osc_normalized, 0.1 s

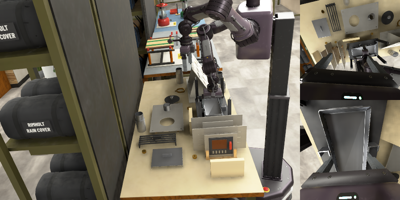R 280 79 93, 8 -11 -99, 96 27 4, 101. L 379 232 441, 0 0 -100, 0 -100 0, 110. Base. Camera 3 1669 1061, 36 -80 -48, -93 -33 -14

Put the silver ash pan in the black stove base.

[0.001, -0.001, -0.006, 0.000, 0.000, 0.000, -0.63, 0.000, -0.002, 0.001, 0.000, 0.000, 0.000, -1.00, 0.000, 0.000, 0.000]
